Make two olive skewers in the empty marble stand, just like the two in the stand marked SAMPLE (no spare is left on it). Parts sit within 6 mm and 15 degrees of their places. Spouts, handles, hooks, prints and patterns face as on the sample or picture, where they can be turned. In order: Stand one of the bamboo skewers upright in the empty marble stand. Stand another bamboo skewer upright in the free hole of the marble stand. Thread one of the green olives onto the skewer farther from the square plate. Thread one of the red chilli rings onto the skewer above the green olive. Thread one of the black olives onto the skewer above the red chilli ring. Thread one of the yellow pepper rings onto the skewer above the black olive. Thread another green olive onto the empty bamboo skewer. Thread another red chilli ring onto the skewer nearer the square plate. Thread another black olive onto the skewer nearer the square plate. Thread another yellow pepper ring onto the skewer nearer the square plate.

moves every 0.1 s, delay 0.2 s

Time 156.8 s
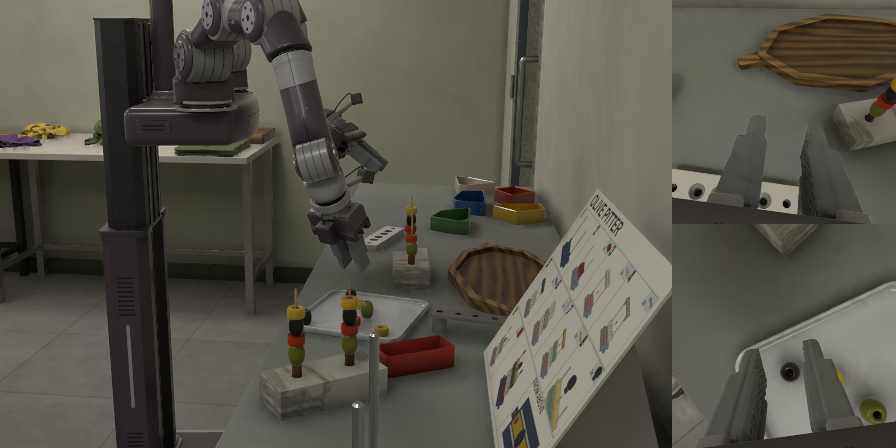C514 R509606597529588537580499440029e473497609 L526576693575557465457500410028e466478732

R499499501500500500500
hold
hold
R499504501
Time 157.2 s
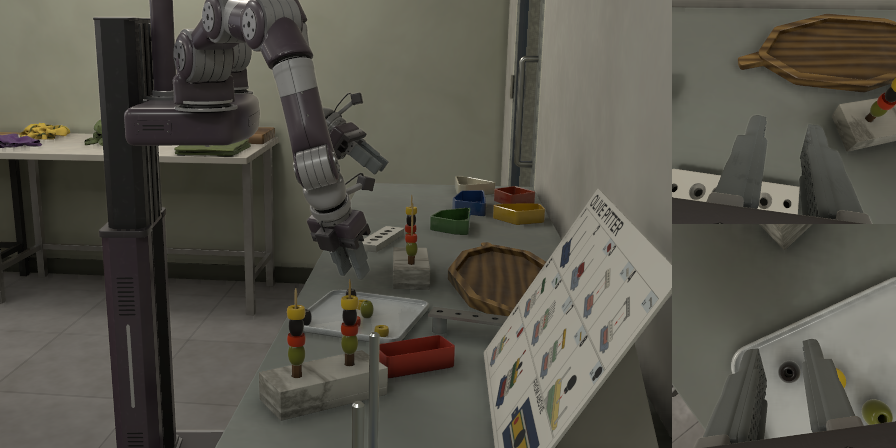C514 R509607597529589537580499440029e473498609 L526576694575557465457500410028e466478732

R499510501
R499516501
R499519501
R499516501
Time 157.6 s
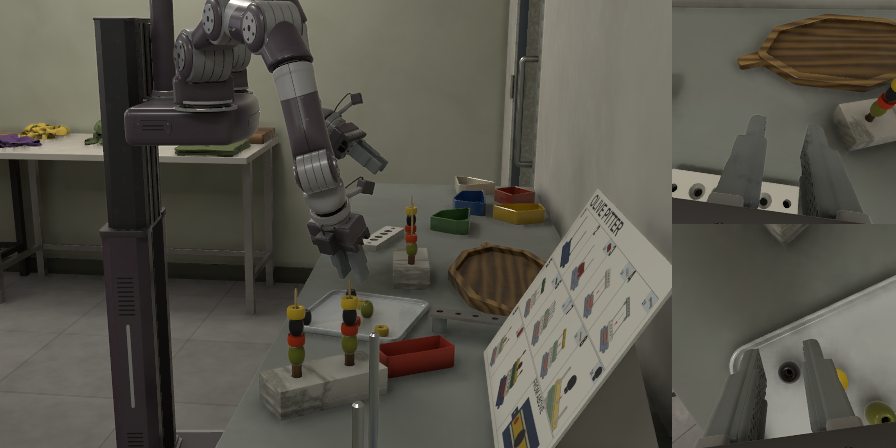C514 R509610597528589537580499440029e473502608 L526576694575557465457500410028e466478732

R499510501
hold
hold
hold
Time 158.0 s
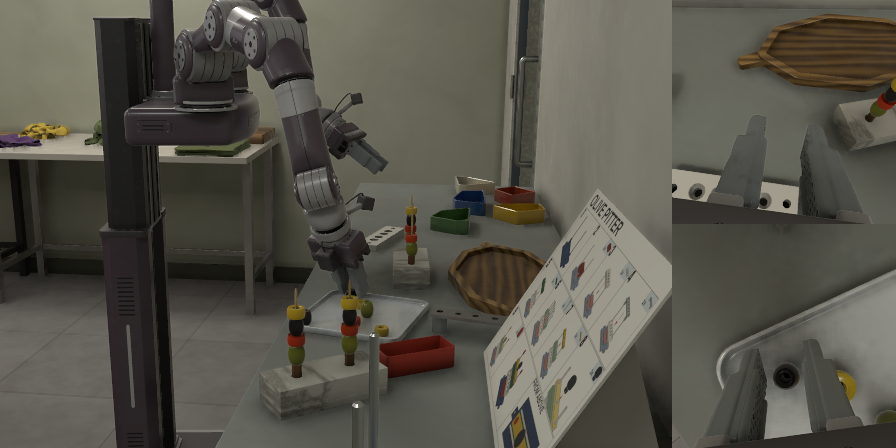C514 R509617597528588537580499440029e474506607 L526576693575557465457500410028e466478732

R499499501500500499497
R499499501500500500496
R499499501500500500500
R499499501500500500497
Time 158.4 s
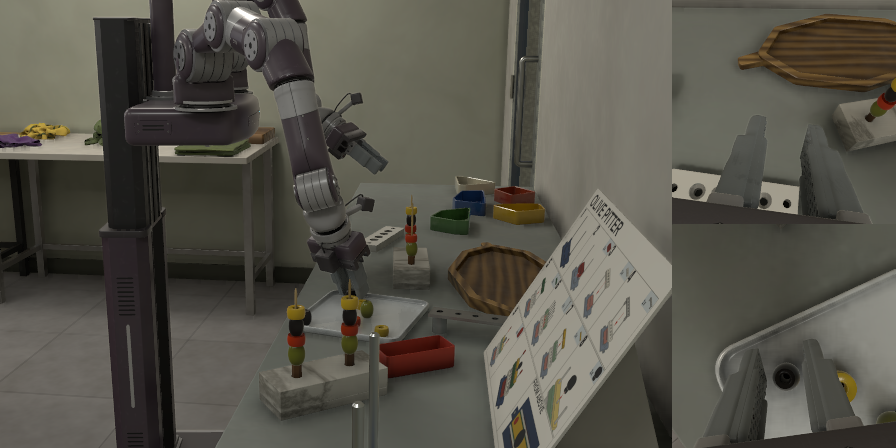C514 R509617597529588537580499440025e473506607 L526576694575557465457500410028e466478732

hold
R499499501500500500497
hold
R499498501500500500497
